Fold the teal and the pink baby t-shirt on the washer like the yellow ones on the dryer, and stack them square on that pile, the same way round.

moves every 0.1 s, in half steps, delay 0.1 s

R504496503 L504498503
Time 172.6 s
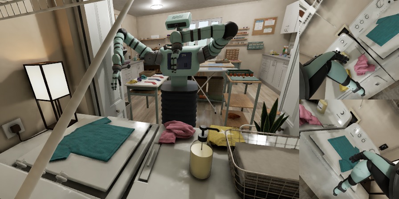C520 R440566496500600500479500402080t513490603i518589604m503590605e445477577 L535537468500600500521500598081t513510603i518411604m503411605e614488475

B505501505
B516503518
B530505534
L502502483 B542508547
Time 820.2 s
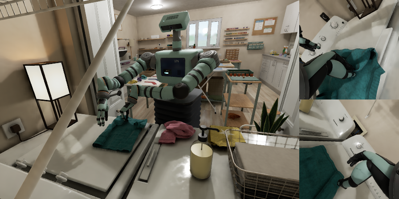C520 R439587408497599486500486401053t513506604i518572606m503572605e440561509 L455611455496600496570505571000t512469606i518458605m503461606e540562438

hold
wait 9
L503490500
L506484501
L507480500
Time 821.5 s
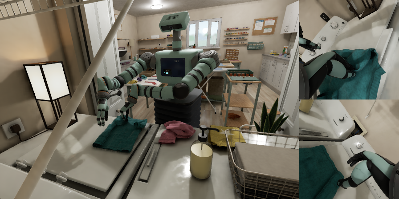C520 R439587408497599486500486401053t513506604i518572606m503572605e440561509 L455610455496600496570506571000t512468606i518458605m503460606e540562438

L507478500
L509480499
L513486498e506490488
L517490496
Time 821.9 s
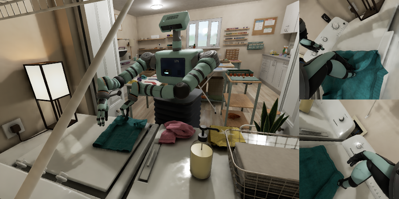C520 R439587408497599486500486401053t513506604i518572606m503572605e440561509 L457606455496600496570506571000t512468606i518458605m503460606e540561436

L518492497
L521496495
L525496494
L528496495
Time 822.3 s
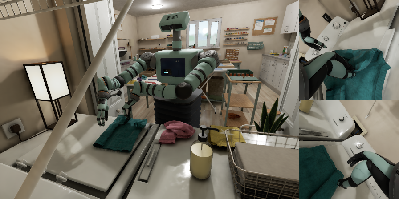C520 R439587408497599486500486401053t513506604i518572606m503572605e440561509 L460606454496600496570506571000t512468606i518458605m503460606e543560434

L528496495
L528496495
L528496495
L524498496
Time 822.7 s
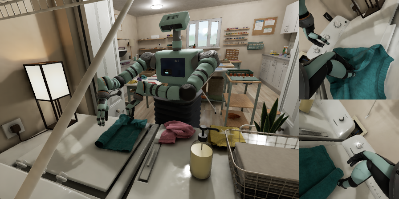C520 R439587408497599486500486401053t513506604i518572606m503572605e440561509 L466605452496600496570506571000t512468606i518458605m503460606e547562430

L519498496
L512496499
hold
hold
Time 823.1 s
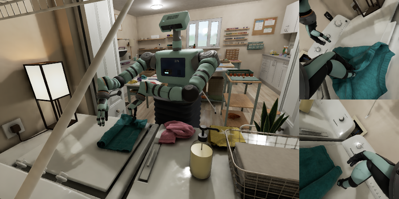C520 R439587408497599486500486401053t513506604i518572606m503572605e440561509 L469605451496600496570506571000t512468606i518458605m503460606e550563428

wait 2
L501502502
L498506501
L498508501501500502500
L497508502
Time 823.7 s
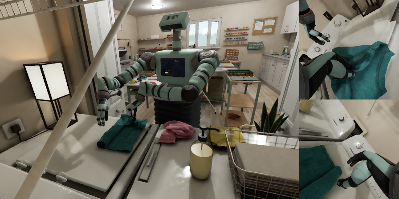C520 R439587408497599486500486401053t513506604i518572606m503572605e440561509 L468607452496600496570505571000t512468606i518458605m503460606e550563429

L497510502
L497510502
L497508502500502500500
L497506502
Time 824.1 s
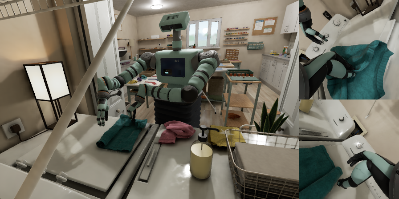C520 R439587408497599486500486401053t513506604i518572606m503572605e440561509 L467609452496600497570505571000t512468606i518458605m503460606e549564430

L500502500500500500500
hold
hold
R503500500502502499500 Li498514493
R503504500503504498500 Lt501487494i499505497m500499498
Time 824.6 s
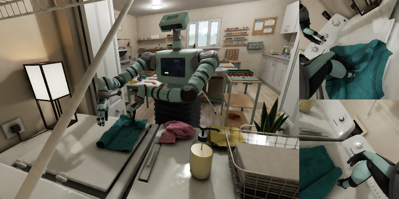C520 R439587408497599486500486401053t513506604i518572606m503572605e440561509 L467610452496600497570505571000t512468606i518458605m503460606e549564430

R504506499504506499500 Lt500504499i500489501m500486500
R503508498504508499500 Lt500516499i500482501m500476501
R503510498504508499500 Lt501519500i500479500m501480500
R504510499504508499500 Lt500514500i500487499
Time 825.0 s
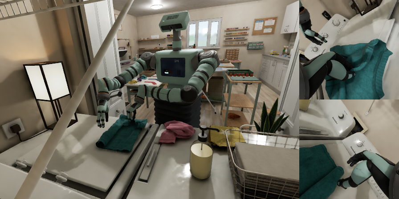C520 R439589408497599489495489401053t513506604i518572606m503572605e441561508 L467610452496600497570505571011t512472605i518449606m503448606e549564430

R504512499506508498500 Lt500506500m500497499
R502514499506510498500 L502494503t500501500i500499500
R502514499506510498500 L503490500500502500500
R503514498505512497500 L504486499500506500500
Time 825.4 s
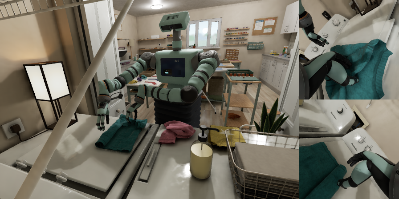C520 R439592407498600494489494401053t513506604i518572606m503572605e443561506 L467610452496600497570505571036t513485605i518436605m504437605e549564430

R503516498504514499500 L506478498500508500500
R502518499504512499500 L507468500500510500500e503480483
R501518502504512499500 L510464498500510500500e505476479
R501516502504512499500 L512464496500510500500
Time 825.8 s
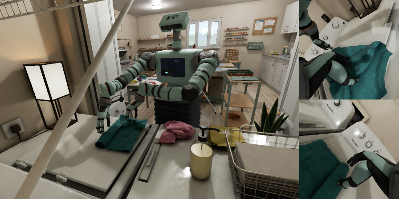C520 R439597407500600498479498402053t513506604i518572606m503572605e445562504 L467606452496600497574505567035t513485605i518437606m503437605e550562428

R503512500503508500500 L516468491498518501500
R501510502 L520472486498528501500
R501510502 L527474476500532500500
R501508502 L534476469500530500500
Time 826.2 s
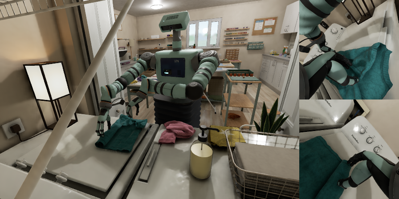C520 R439601407500600500474500404053t513506604i518572606m503572605e446563503 L470600449495600497583506556035t513485605i518437606m503437605e554557422

R501506502500500500500 L537478462500528500500
R501506502 L540482460500528500500
R501504502 L542482458501526502500
R501502502 L541484457501524502500
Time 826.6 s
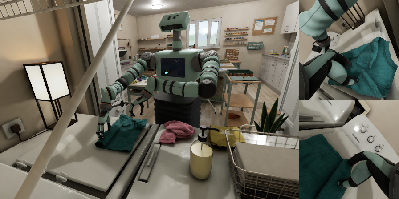C520 R439603407500600500474500404053t513506604i518572606m503572605e446564503 L478595441494600498593506536035t513485605i518437606m503437605e567553414

R501502502 L539486458500520500500
L537488462500518500500
R501500504 L532490465500516500500
L528492470500514500500
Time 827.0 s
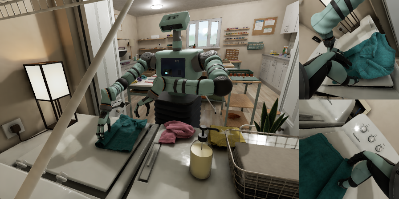C520 R439604407500600500474500404053t513506604i518572606m503572605e447564503 L486593432493600499598507520035t513485605i518437606m503437605e581549409

L517494483
hold
hold
hold
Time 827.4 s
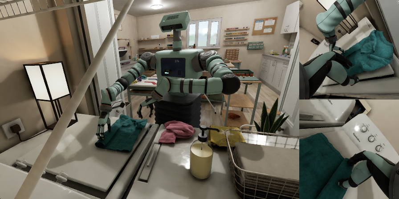C520 R439604407500600500474500404053t513506604i518572606m503572605e447564504 L490592428493600500599507514035t513485605i518437606m503437605e586547407

hold
R501496502
L501498504
hold
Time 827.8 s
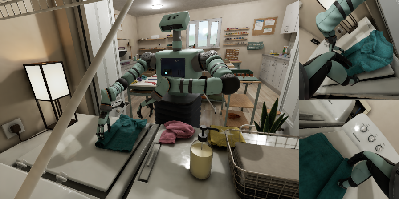C520 R438604407500600500474500404053t513506604i518572606m503572605e447564503 L490592428493600500599507514035t513485605i518437606m503437605e586547408

L500498503500502500500
hold
hold
R498500504
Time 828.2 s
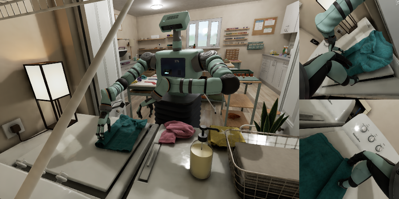C520 R438604407500600500474500404053t513506604i518572606m503572605e447564503 L490592428493600500599507513035t513485605i518437606m503437605e586547408

R493502505
R491504504
R489506505
R487508506
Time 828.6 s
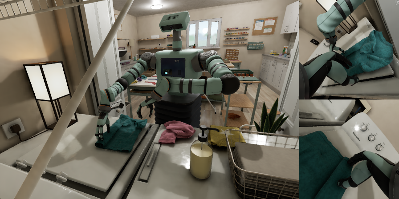C520 R437606407500600500474500404053t513506604i518572606m503572605e446564504 L490592428493600500599507513035t513485605i518437606m503437605e586547408

R486508508
R485508506
R486508505
R487508506
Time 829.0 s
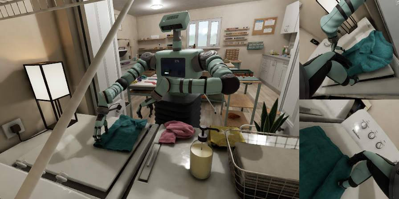C520 R433608408500600500474500404053t513506604i518572606m503572605e446565504 L490592428493600500599507513035t513485605i518437606m503437605e586547408

R490508507
R492506506
R493502505
R495500503
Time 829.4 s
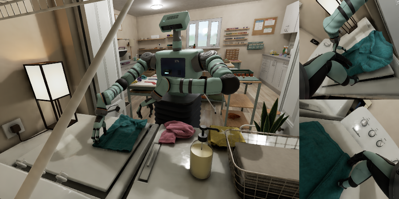C520 R431610409500600500474500404053t513506604i518572606m503572605e446565505 L490592428493600500599507513035t513485605i518437606m503437605e586547408

R500498503
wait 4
R501498502
R501502502
R502504503
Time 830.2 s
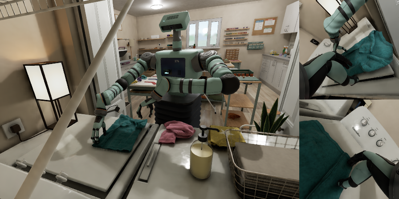C520 R430611409500600500474500404053t513506604i518572606m503572605e446565505 L490592428493600500599507513035t513485605i518437606m503437605e586547408

R502506503
R502506503
R502506503
hold
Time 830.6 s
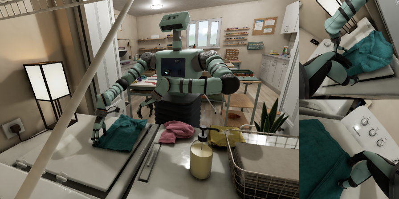C520 R431612409500600500474500404053t513506604i518572605m503572605e446566505 L490592428493600500599507513035t513485605i518437606m503437605e586547408

hold
Rm500499501
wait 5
R498504501t501500501
R499502498500500497500
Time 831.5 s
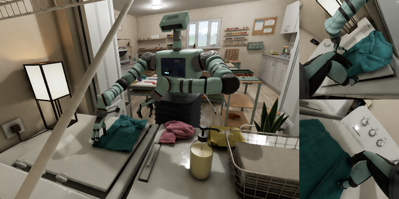C520 R430612409499600500474499404053t512506604i518572605m503572605e446566505 L490592428493600500599507513035t513485605i518437606m503437605e586547408

R498502497
R495502493t500502500i501500499
R494502492t500504500i500498500m500498500
R494502492t500511499i500493500m500496499
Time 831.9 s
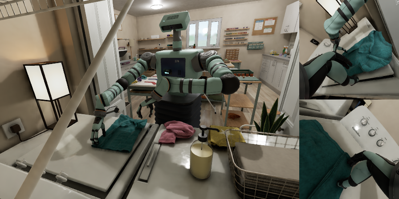C520 R430612407501600500474500404053t513505605i518571605m504570605e447564503 L490592428493600500599507513035t513485605i518437606m503437605e586547408

R495502489498500501500t500517499i499490500m500494499
R495500489t500512499
R493500490i500495499m500495500
R493502490i500496499m500495500
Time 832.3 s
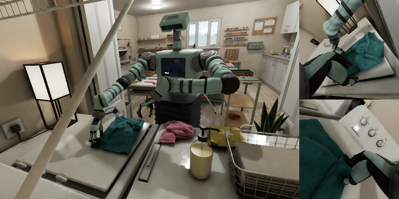C520 R428612405500600499474499404032t513518604i517562605m504564604e449562500 L490592428493600500599507513035t513485605i518437606m503437605e586547408

R494500492t500501500i500498500
R497500492t500499500
R495500493497500500500m500498501
R497500495
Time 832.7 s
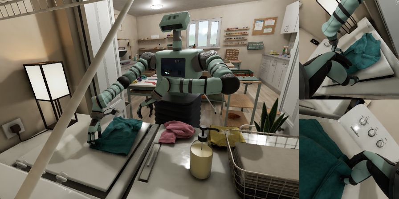C520 R427612402500600499474499404029t513518604i517558605m504560604e451560496 L490592428493600500599507513035t513485605i518437606m503437605e586547408

R498500497
hold
hold
hold
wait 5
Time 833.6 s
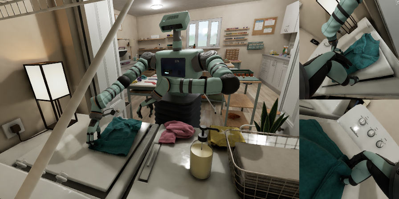C520 R426612401500600498474498404029t513517604i517558605m504558605e452558494 L490592428493600500599507513035t513485605i518437606m503437605e586547408

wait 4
Rt499500500i500502500m500501500
Rt499496501i500506501m500506501
R501500502t500490501i500513501m500513501
R500500500t500487500i500515500m500515500
R500502500t500488500i500512500m500513499
Rt500490499i500509499m500509499
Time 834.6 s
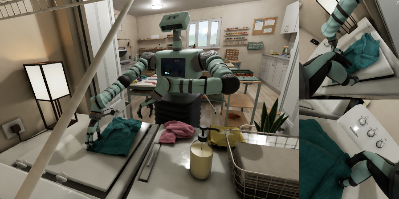C520 R426612401501600498474498404050t513508605i517571605m504571606e453558493 L490592428493600500599507513035t513485605i518437606m503437605e586547408

R501500502t500493499m500506499
R501500502i501504500
R501500502t500495500
Ri501500500m500501500
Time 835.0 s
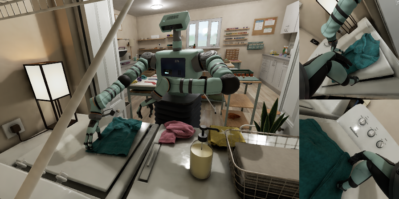C520 R426612400501600498474498404063t513502604i518578605m504578604e454557492 L490592428493600500599507513035t513485605i518437606m503437605e586547408

Rt500502501i500498501m500500501
R502498506t501511501i499493501m500496501
Rt501520499i499488500m500493500
Rt501525497i499484499m500492499
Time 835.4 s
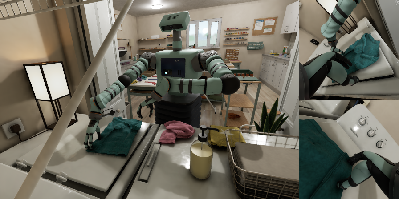C520 R426612400501600498474498404057t513506605i518574606m504576605e454556492 L490592428493600500599507513035t513485605i518437606m503437605e586547408

Rt501519497i500487499m500492500
Ri500491499m500491500
Rt500502500m500492500
Rt500498501
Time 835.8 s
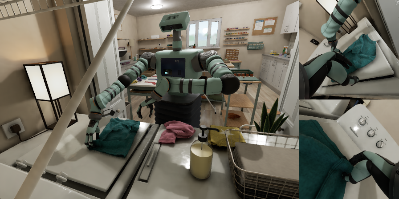C520 R426612400501600498474498404023t514527602i517560605m504565605e454557492 L490592428493600500599507513035t513485605i518437606m503437605e586547408

Rt499497501m500497500
Rm500498500
Rm500498500
hold
R502494503t500498501
R502488506498500501500i500500501
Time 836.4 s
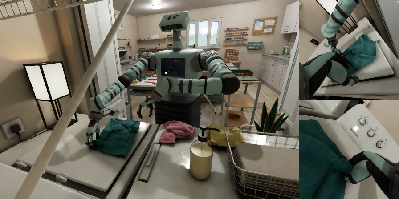C520 R426612400501600498474498404022t513525603i517558605m504561605e454557492 L490592428493600500599507513035t513485605i518437606m503437605e586547408

R503482508t500498501
R503476508498500501500
R503472508497500502500t500496501i500501500m500499501
R505470511t500491500i500506500m500505501
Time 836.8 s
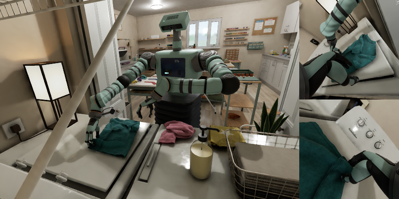C520 R426609400500600497474497404024t513523604i517558605m504560605e451558495 L490592428493600500599507513035t513485605i518437606m503437605e586547408

R504472512498500501500t500486500i500512500m500510500
R504484509t500484500i500515500m500514500
R502494506
Rm500506500
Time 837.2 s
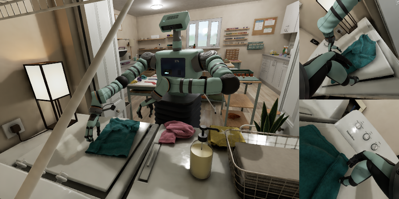C520 R426604402498600496474495404047t513510605i517569606m504569605e448559498 L490592428493600500599507513035t513485605i518437606m503437605e586547408

hold
R503494505 L502496499
R504488512498498501500 L501496492500502500500
R504484519 L500496483498504501500
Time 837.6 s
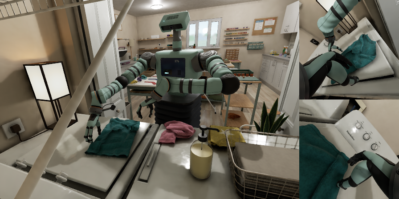C520 R426604402499600496474496404059t513503605i517575605m504575605e448559499 L490592428493600500599507513035t513485605i518437606m503437605e586547408

R504480524497498500500 L498496480498506501500
R507480527496496501500 L497498475500508500500
R506478530496496501500 L498496472500508503500
R506480533496496501500 L498496470500506503500
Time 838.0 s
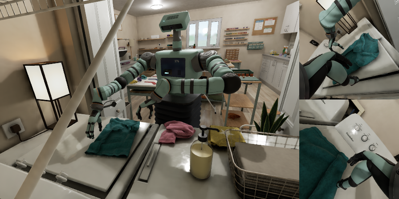C520 R427601406498600493476493403059t513503605i517575605m504575605e444562505 L489592423493600500599507509035t513485605i518437606m503437605e587546407

R506484537496496501500 L497498465498508501500
R507490541497496500500 L496498463498510501500
R509494547 L494496463500510503500
R509498555502496499500 L492496461501510502500
